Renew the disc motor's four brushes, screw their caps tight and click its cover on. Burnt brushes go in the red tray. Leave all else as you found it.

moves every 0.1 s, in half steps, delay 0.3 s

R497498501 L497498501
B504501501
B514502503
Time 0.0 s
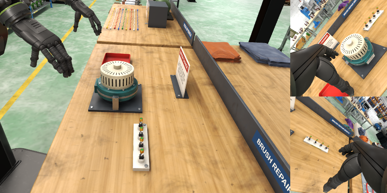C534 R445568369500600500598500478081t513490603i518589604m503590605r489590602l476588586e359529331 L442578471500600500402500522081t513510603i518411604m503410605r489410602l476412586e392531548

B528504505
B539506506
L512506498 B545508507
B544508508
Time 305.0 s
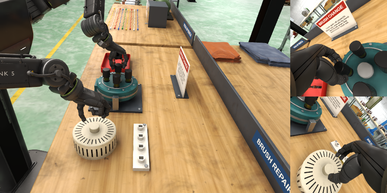C534 R466614379500600500591500542046t512510604i520568605m506569605r491533556l482532550e390549322 L476611461499600499418499443036t513485604i520437606m505437605r492466555l482467550e441528511

L498498499500462500500t501493499i500503499m500502499
L497500501500532500500t502484496i499507498m500506498r500500498l500500498
L497500503500590500500t503475492i499512497m499511496
L497498503500626500500r500500498
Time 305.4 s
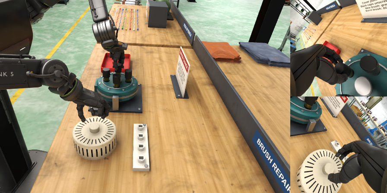C534 R466614378500600500591500542046t512510604i520568605m506569605r491533556l482532550e389549322 L477610461500600500477500403028t512482605i520442606m505441605r492466555l482467550e438521489

L497498503502642501500t501474491i499512496m500511496r500500498l501500498e489492604
L497500503501646503500r500500498e502530646
L497500501499648502500r500500498l501499498e508574683
L497500501498648499500t499478493i498510497m500509497r500500498l500500498e501612700
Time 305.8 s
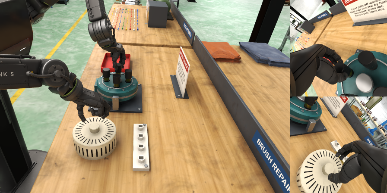C534 R466614378500600500591500542046t512510604i520568605m506569605r491533556l482532550e389549322 L477610460500600500446500416023t514479604i520444605m504444604r492466553l482467548e436519493

L497498503498648499500t499482495i498508498m500507498r500500498l500500498e487636692
L497498503499646497500t499485496i499507498m500505498r500500498l500500498e472638666
L498500506499644497500t499489498i500506499m500505499r500500498e464610623
L500500506499638497500t498492498i500505499m500504499l500499499
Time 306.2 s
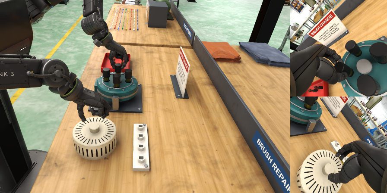C534 R466614379500600500591500542046t512510604i520568605m506569605r491533556l482532550e390549322 L476610460498600500404498473023t514479604i520444605m505444604r492466551l483466546e437527520

L500500506496630498500r499499499
L502500505496626498500t498493498
L503500503496624500500t499490497i498507498m500507498e516544498
L503500503496630500500t500484495i498511497m500510497r500499499
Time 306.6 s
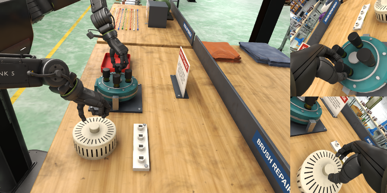C534 R466614379500600500591500542046t512510604i520568605m506569605r491533556l482532550e389549322 L476610460498600502421498561024t513479604i521443605m505442605r492466548l482466544e432545542

L501500503496636500500t500480493i498513496m500511496
L501500503495642502500t500477492i498515495m500513495r500499499e557542437
L500498500495646502500
L500498500497626503500t499487497i499508498m500507498e556512413
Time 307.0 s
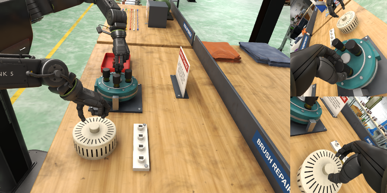C534 R465614379500600500591500542046t512510604i520568605m506569605r491533556l482532550e389549322 L476610461500600503480497598024t513478604i520442605m505442605r491465548l482465543e433552543

L500498500497584501500t500499500i500501500m500501500
L499498502497520501500t500501500i500499500m500499500
L497500501500448500500t500501500i500498500m500498500e480490533
L497500503500396500500t499502500i500498500m500498500
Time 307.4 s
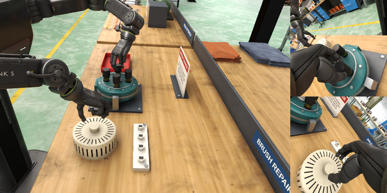C534 R466614379500600500591500542046t512510604i520568605m506569605r491533556l482532550e390549322 L476610461500600501549499587023t513478604i520443605m505442605r491464547l482465543e442557532

L497498503500368500500t500502500i500497500m500497500e445470575
L497498501498360499500t500503500i499497500m500497500
L498496499498364499500
L496496498496370498500m499500500
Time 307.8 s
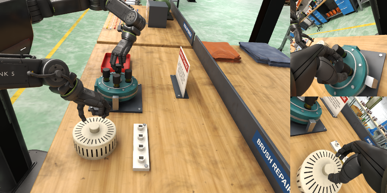C534 R466614379500600500591500542046t512510604i520568605m506569605r491533556l482532550e389549322 L477610461500600501547499588028t514480604i521440605m505439605r491464547l482465543e441556534

L494496498496378498500e475452509
L494496498496382498500m500501500r500500503l500501501e492486503
L497496497496376498500t499501500m501500500r500501504l500501504
L501496498497366497500r500503504
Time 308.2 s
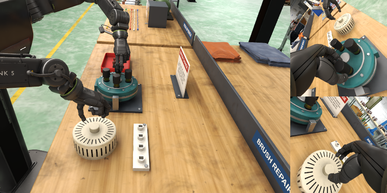C534 R466614379500600500591500542046t512510604i520568605m506569605r491533556l482532550e389549322 L477611461500600502471498596033t514483604i520437605m505437605r491464547l482465543e432548543

L503496497498358495500t499501500r500501504
L503496497500356496500r500501504e554460401
L502496496502354496500t500501500r500499503l500500501e550422365
L499496497501354498500r500500502l500500501e534394336
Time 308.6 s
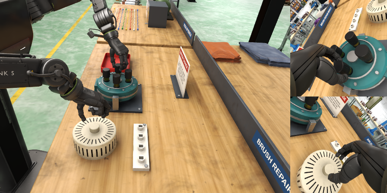C534 R466614379500600500591500542046t512510604i520568605m506569605r491533556l482532550e390549322 L476611461498600501416498554034t513483604i520437605m505437605r492466551l482466546e432546542

L499496502503352497500l500500501e514386315
L498496504505352498500i500501500m500501500l501501502e495398309
L498494504505352498500t500495500i500505500m500505500e484422316
L499494502503352499500e487460345
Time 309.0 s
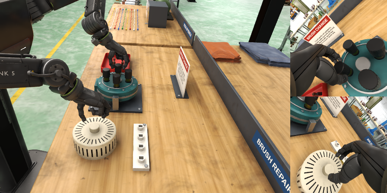C534 R466614379500600500591500542046t512510604i520568605m506569605r491533556l482532550e390549322 L476611460498600499403498475035t513484604i520437605m505437605r492466555l482466548e440536524

L500494500501382498500i500505500m500505500e494488391
L499496497501428498500i500501499m500501499
L498498499500468500500t502488497i499504498m500504498r500500498l500500499
L497498501t502479494i499509497m499509496l500500498
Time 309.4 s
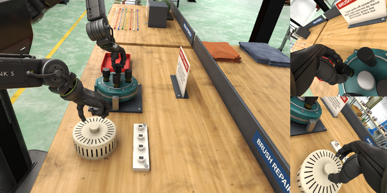C534 R466614379500600500591500542046t512510604i520568605m506569605r491533556l482532550e390549322 L476611461499600500445500417030t513482604i520440606m505440605r492466555l482467550e439522495

Lt503476492i499511497m499512496r500500497
Ll501500498
Lt502479494r500500498l501499498
Lt502483495i499508498m500509497r500500498
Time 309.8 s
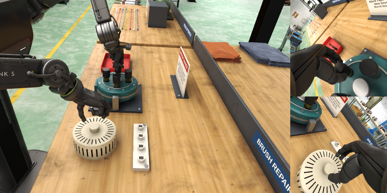C534 R466614379500600500591500542046t512510604i520568605m506569605r491533556l482532550e390549322 L477610460500600500484500401024t512479604i520443604m505442605r492466554l482467549e439522488

L497498503r500500498l500500498
L496498505t501485496i499507499m500508497r500500498l500500498
Lt501486497i499506499m500507498r500500498
Lt501487497r500499498l500499498
hold
L497498503t501487497i499505499m500506498r500499499
Lt500488497r500499499l500499499
